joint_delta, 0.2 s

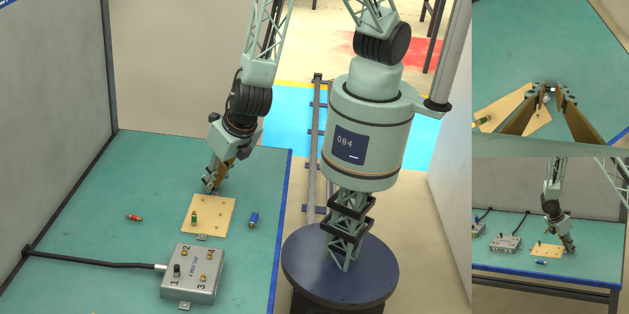R joints 5 43 122 -55 27 146, 646 -184 910, -6 -37 -93, -99 17 0, 25. Torso joints 197. Base. Camera 1625 582 1771, -69 -49 -53, -60 80 5

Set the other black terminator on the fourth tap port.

R506492493516509486475 B500500500
